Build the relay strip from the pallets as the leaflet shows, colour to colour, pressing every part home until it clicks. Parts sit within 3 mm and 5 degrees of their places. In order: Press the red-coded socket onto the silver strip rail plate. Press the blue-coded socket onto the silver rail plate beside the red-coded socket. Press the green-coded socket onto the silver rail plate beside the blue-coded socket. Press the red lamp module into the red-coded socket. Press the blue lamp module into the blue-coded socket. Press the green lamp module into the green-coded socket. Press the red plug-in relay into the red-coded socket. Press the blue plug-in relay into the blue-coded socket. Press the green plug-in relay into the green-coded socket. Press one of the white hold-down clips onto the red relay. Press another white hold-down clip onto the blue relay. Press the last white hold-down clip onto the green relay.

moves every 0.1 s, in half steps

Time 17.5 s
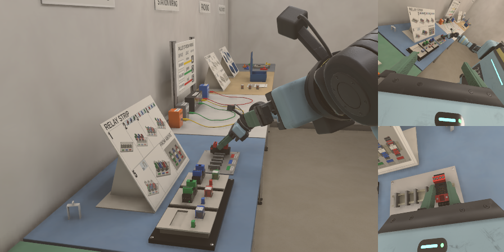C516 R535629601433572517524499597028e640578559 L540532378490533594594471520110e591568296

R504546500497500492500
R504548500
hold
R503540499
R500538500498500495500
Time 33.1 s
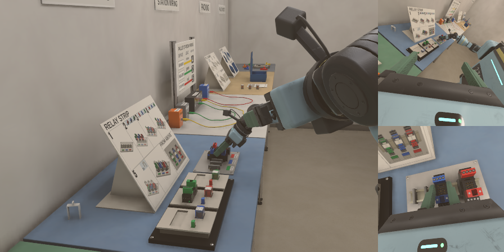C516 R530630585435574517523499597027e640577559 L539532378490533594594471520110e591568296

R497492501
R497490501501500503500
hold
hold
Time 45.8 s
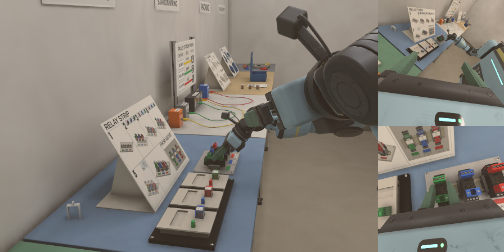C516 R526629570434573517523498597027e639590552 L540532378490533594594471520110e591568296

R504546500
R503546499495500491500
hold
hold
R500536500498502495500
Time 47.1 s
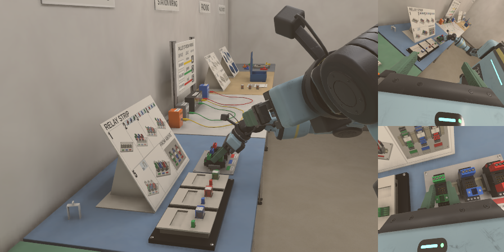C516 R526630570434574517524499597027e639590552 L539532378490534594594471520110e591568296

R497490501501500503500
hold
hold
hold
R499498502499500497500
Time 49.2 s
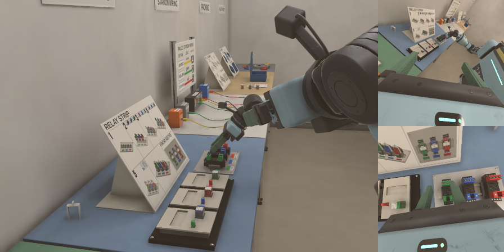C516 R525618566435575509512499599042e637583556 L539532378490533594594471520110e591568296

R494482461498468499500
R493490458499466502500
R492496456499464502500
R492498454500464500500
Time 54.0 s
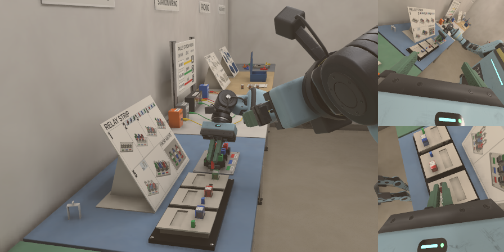C516 R522613524473574438408500540008e612582552 L539532378490533594594471520110e591568296

R512496567497536501500
R512498567499536502500
R512498567500536500500
R512500567500538500500e549488517
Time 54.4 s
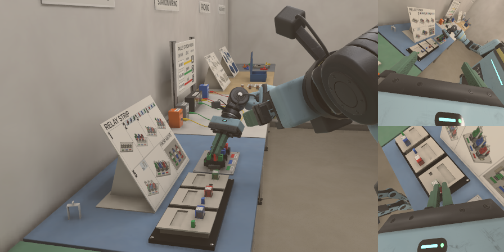C516 R525613537459574446421500561008e624577558 L539532378490533594594471520110e591568296

R511500569500538500500e547492512
R513500570500536500500
R513498570499536502500
R515502570500538500500
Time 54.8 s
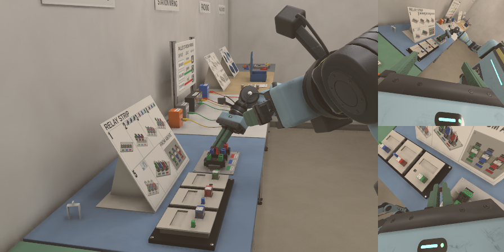C516 R528613555443573462445500583008e634576560 L539532378490533594594471520110e591568296

R515502570500538500500
R513500570500538500500
R515500570500538500500
R515500570500536500500
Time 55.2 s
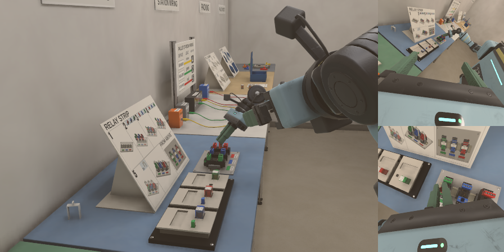C516 R532613569436573478468500595008e641575560 L539532378490533594594471520110e591568296

R515500570500536500500
R517500571500538500500
R517502571500538500500
R518502569500536500500
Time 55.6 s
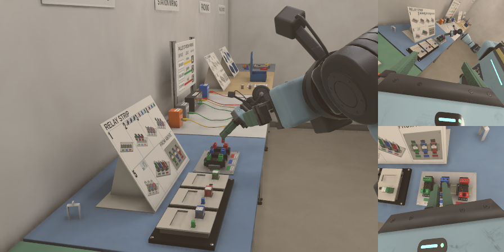C516 R536613586432573499499501600008e645576560 L539532378490533594594471520110e591568296

R517502567500534500500
R515506560502532501500
R514512553502528501500
R508522533500518500500
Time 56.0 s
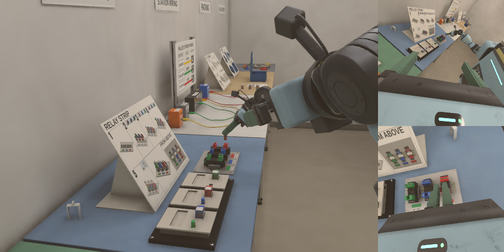C516 R539615599433573515522500598008e646576559 L539532378490533594594471520110e591568296

R503528514500508500500
R501520503
R500506500
hold
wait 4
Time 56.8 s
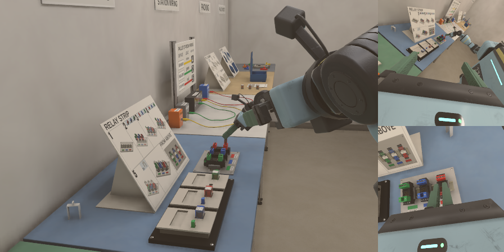C516 R540619600434573516524500597008e646577559 L539532378490534594594471520110e591568296

R500500500501500498500
R498502499501500496500
R498506499
R500510500
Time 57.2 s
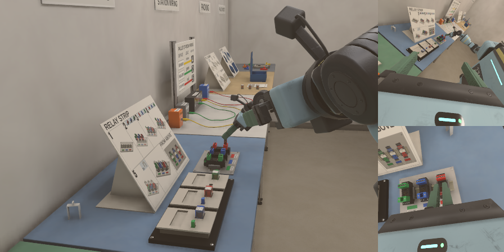C516 R539619600435574517523499597008e645577559 L539532378490534594594471520110e591568296

R502510501
R500510500
hold
R502510501499500497500
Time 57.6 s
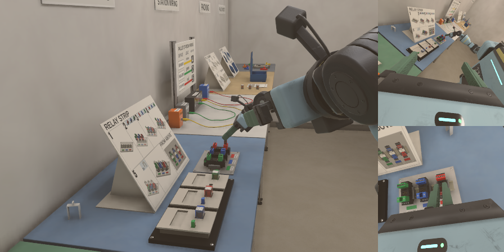C516 R539620599434574517524499597008e645577559 L540532378490533594594471520110e591568296

hold
hold
R499504502
R499502502
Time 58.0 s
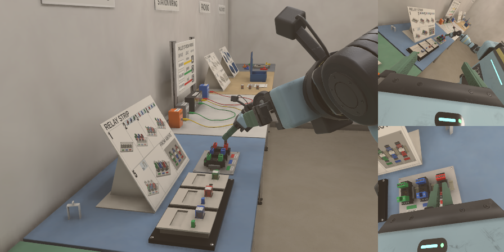C516 R540620600435574516523499597008e645577559 L539532378490533594594471520110e591568296

R499502504
R500502504502500501500
R501506503
R500508500
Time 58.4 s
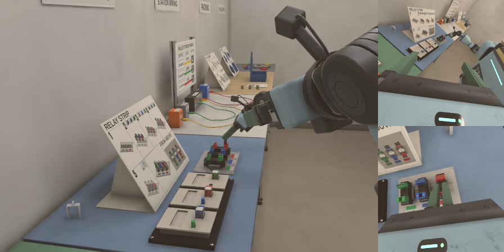C516 R539620600434574517523498597008e645577559 L539532378490533594594471520110e591568296

hold
R500508500499500497500
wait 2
R501504498
R501500496496500499500
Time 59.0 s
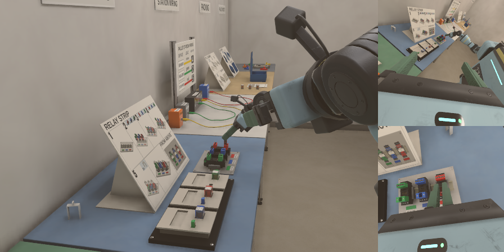C516 R539620600435574517523498597008e645577559 L539532378490533594594471520110e591568296

R502500494
R503502497
R501506498
R500508500
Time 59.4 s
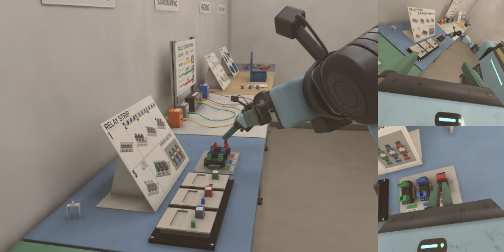C516 R540620599435574516523500597008e645577559 L539532378490533594594471520110e591568296

hold
R499508502
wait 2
R499504504503500499500
R499500504
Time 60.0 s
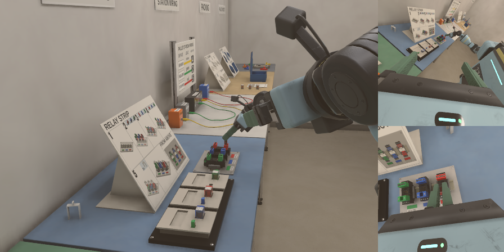C516 R540620599435574516523499597008e645577559 L539532378490533594594471520110e591568296

R498500506
R498502506502502501500
R499504502
R500508500
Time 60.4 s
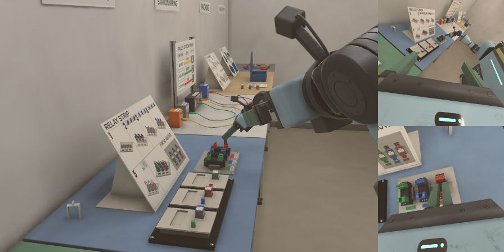C516 R539620600435574517524498597008e645577559 L539532378490533594594471520110e591568296

hold
R501508498
hold
hold
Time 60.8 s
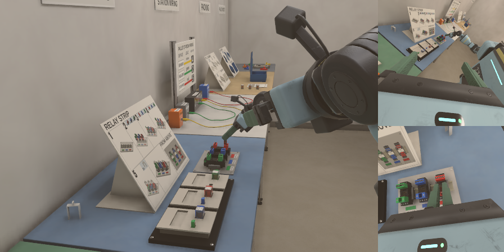C516 R539620600435573518524498597008e645577559 L539532378490533594594471520110e591568296

R502498501496500500500
R504490501495500502500
hold
R500494500
